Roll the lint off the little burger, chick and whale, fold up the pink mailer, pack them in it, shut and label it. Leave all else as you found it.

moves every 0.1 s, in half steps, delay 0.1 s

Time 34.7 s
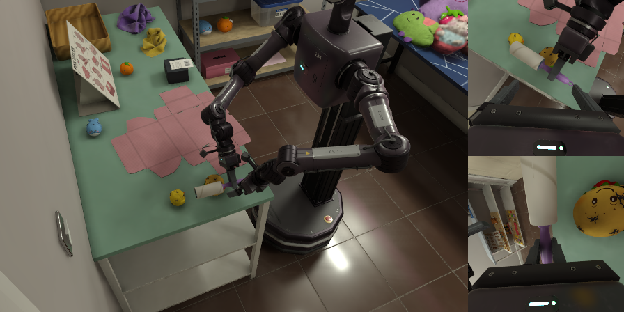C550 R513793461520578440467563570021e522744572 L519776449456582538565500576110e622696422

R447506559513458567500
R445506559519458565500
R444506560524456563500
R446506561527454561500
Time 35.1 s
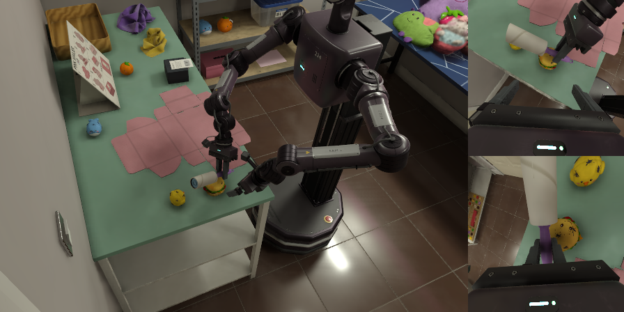C550 R501795473495588453422526557021e515738580 L519776449456582538565500576110e622696422

R448504562532454556500e480466506
R448504562537454554500
R453512556541454551500
R463524543541458545500
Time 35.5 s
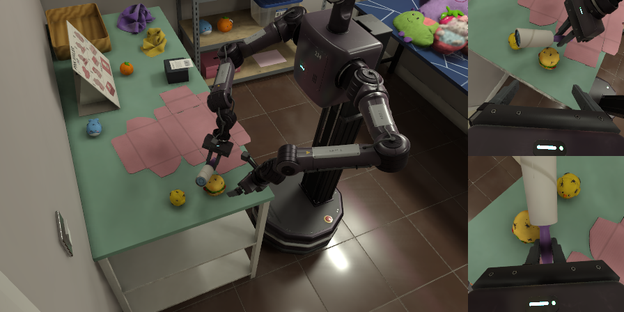C550 R489797486470591470406477525021e509730583 L519775449456582538565500576110e622696422

R484534521525474527500
R504536502508492510500
R502526495
R490516498
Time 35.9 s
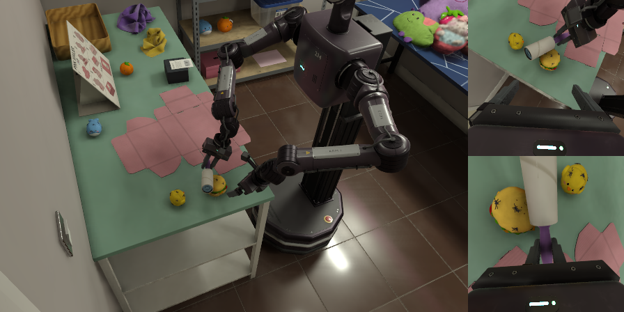C550 R486804489458588478409458505021e509727579 L519776449456582538565500576110e622696422

R482510496
R485504495
R480486500498500499500
R476468505497494503500
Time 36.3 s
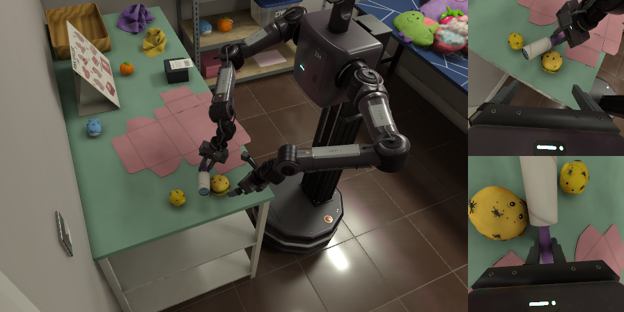C550 R483806488459589479409459505021e510727578 L519776449457582538565500576110e622696422

R480460500491470516500
R491460491489442530500
R497460481496426538500
R497462468505422542500
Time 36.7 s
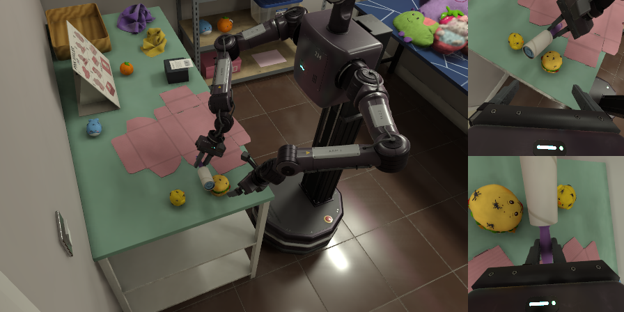C550 R479798487455581461419445481021e505722586 L519775449456582538565500576110e622696422

R490468449515428544500
R484478442520442544500
R490504465513466530500e505474454
R499528497504488511500e504492476
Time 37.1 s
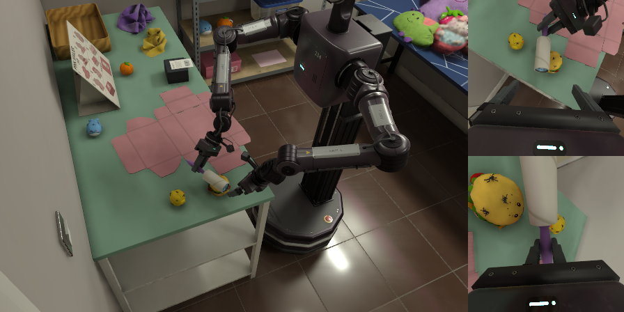C550 R477793477454572448454431444021e503711584 L519776449456582538565500576110e622696422

R511524520e501502498
R518506528e497506516
R512498521e498502510
Re501502498
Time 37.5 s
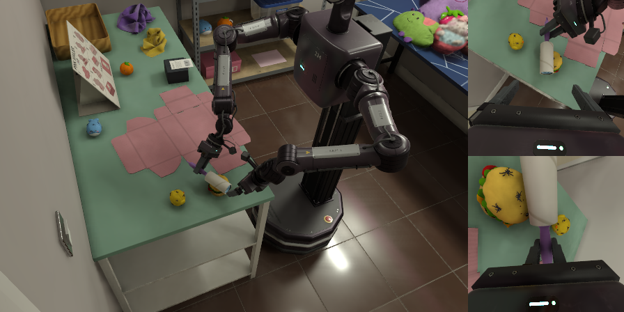C550 R478797479453571447461429441021e503710583 L519775449456582538565500576110e622696422

R502500501
hold
hold
hold
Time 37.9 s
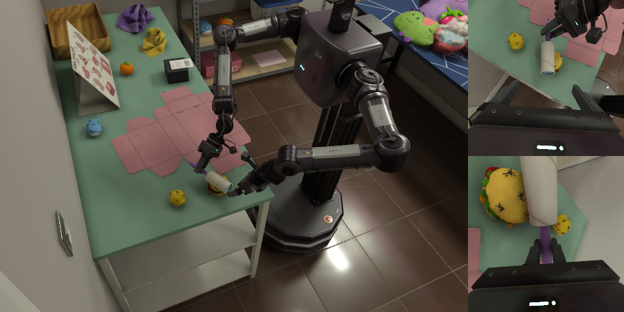C550 R478797479453571447460430441021e503710584 L519776449456582538565500576110e622696422

hold
hold
R509500513
R516498523
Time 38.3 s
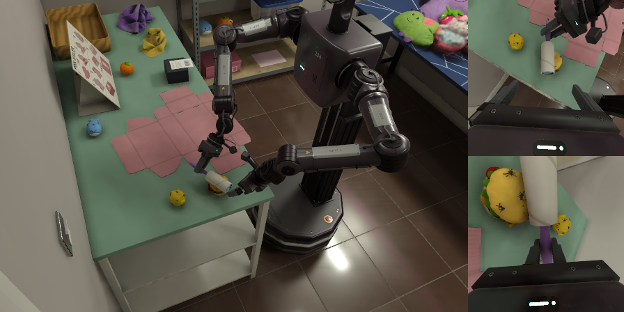C550 R479797479454571447460430441021e503710584 L519776449457582538565500576110e622696422

R516482523
R510464516498502499500
R511474520488508488500
R512500527478514475500
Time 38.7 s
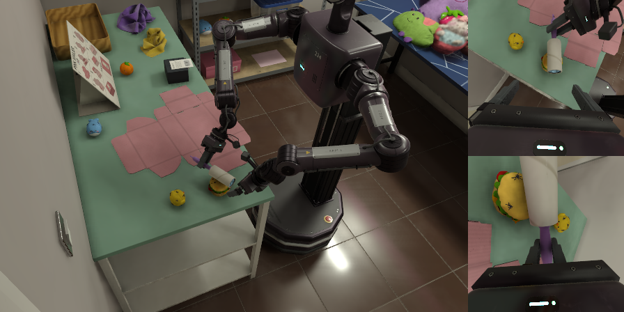C550 R481793483453571447460429441021e502707588 L519776449456582538565500576110e622696422

R512530532472516470500
R510546526472516470500
R505548509484510482500
R501542492494504493500
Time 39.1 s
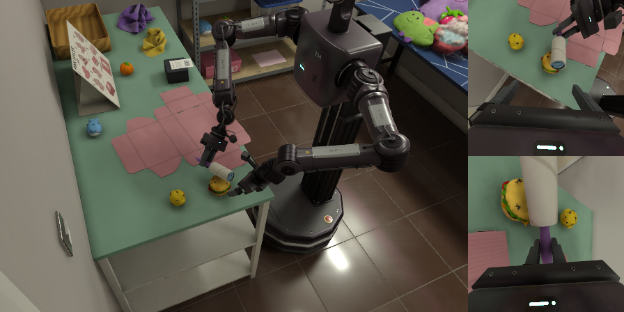C550 R484800489462569438438432462021e502713599 L519775449457582538565500576110e622696422

R510528493
R515516505
R519512511
R517508512
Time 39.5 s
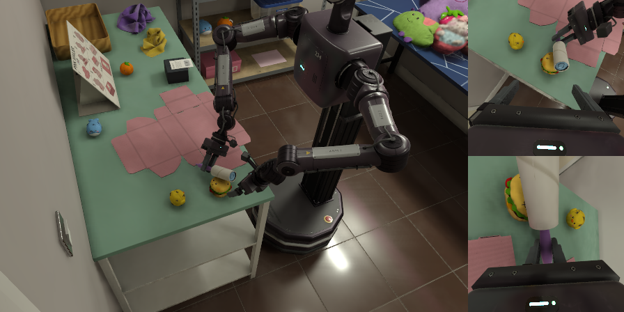C550 R486805488463569437437432463021e503718598 L519776449456582538565500576110e622696422

R515490520
R520472524500502496500
R530466507489514466500
R543470487478528433500
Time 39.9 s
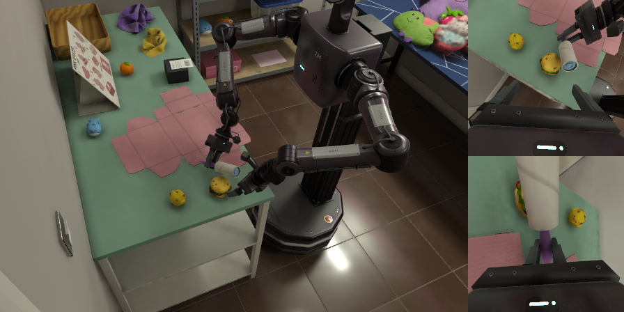C550 R490803491465570438433435465021e502716601 L519776449457582538565500576110e622696422

R555482475475536419500
R562492469481538415500
R567498464488538414500
R566496466495538414500
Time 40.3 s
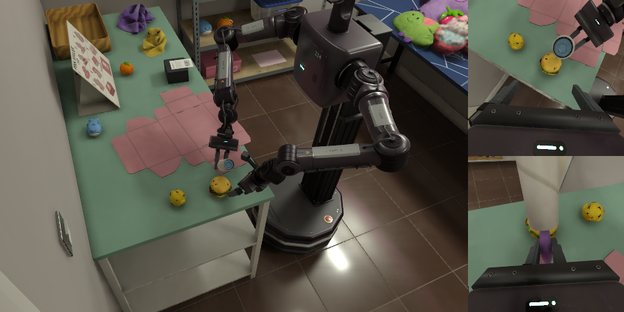C550 R502800485491573433401484496021e504722604 L519775449456582538565500576110e622696422

R569496468499538414500
R566496471506536415500
R558506474513536414500
R546518481516534420500
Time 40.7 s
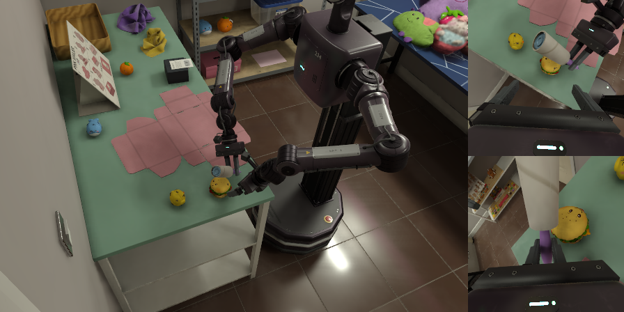C550 R515799478517572432411540520021e508731599 L519776449456582538565500576110e622696422

R519530493511520452500
R492534503503506484500
R491526500
R499520493
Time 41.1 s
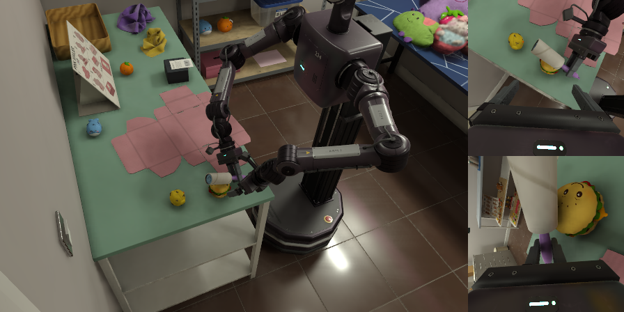C550 R519805475534567434437568536022e511737592 L519775449456582538565500576110e622696422

R504514486
R506510487
R515496487
R519474487
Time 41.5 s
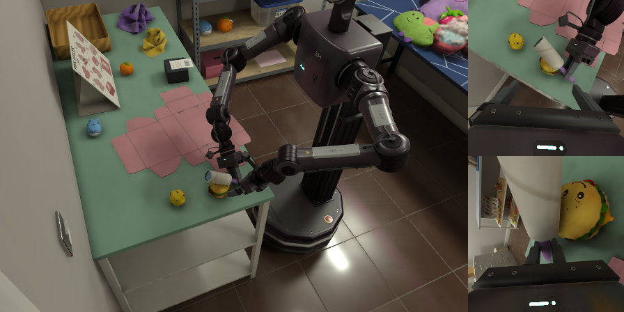C550 R520808472534567434437568537021e512738589 L519776449456582538565500576110e622696422

R490448498
R450432515
R414442525
R395458529
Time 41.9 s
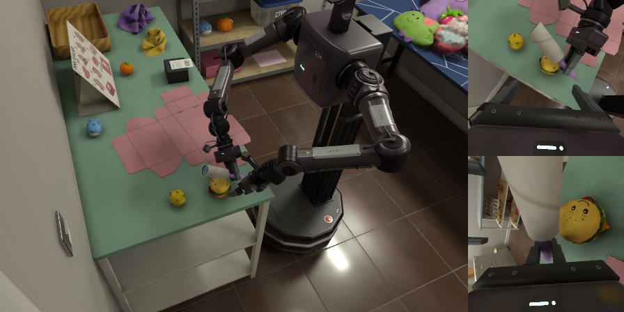C550 R517798472533567434437568537021e510734590 L519775449456582538565500576110e622696422

R388466530
R395470527
R437480518
hold
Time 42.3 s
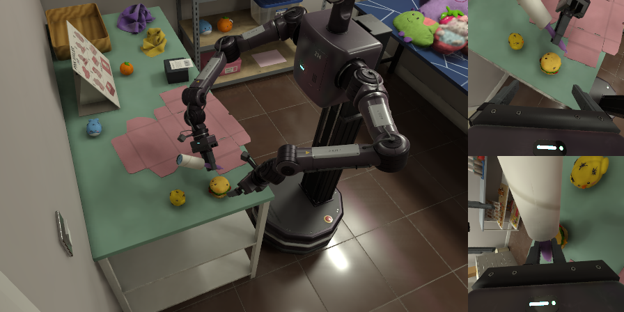C550 R491790478533567434437568537021e506725588 L519776449457582538565500576110e622696422

R503498503
hold
R501494503503506499500
R502478495511532485500
